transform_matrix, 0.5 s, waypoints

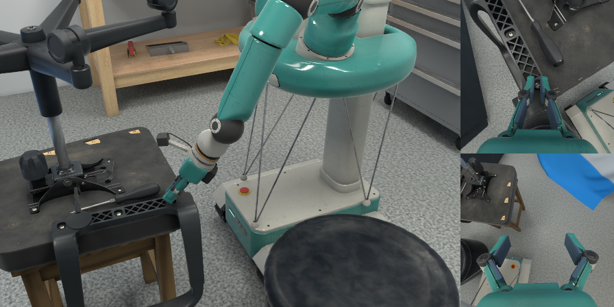R 457 -299 907, 65 12 -75, 19 -98 1, 96. L 584 341 617, 49 -31 -82, -54 -84 0, 11. Camera 794 1208 1284, -32 -78 -53, -92 39 -1
right matrix: 0.737 0.187 0.649 0.457 0.145 -0.982 0.119 -0.299 0.660 0.007 -0.751 0.907; gripper: 0.096
left matrix: 0.685 -0.540 0.489 0.584 -0.442 -0.841 -0.310 0.341 0.579 -0.004 -0.815 0.617; gripper: 0.011

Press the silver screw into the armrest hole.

right matrix: 0.737 0.187 0.649 0.458 0.145 -0.982 0.118 -0.298 0.660 0.007 -0.751 0.907
left matrix: 0.687 -0.540 0.486 0.584 -0.444 -0.841 -0.308 0.341 0.575 -0.004 -0.818 0.617; gripper: 0.000
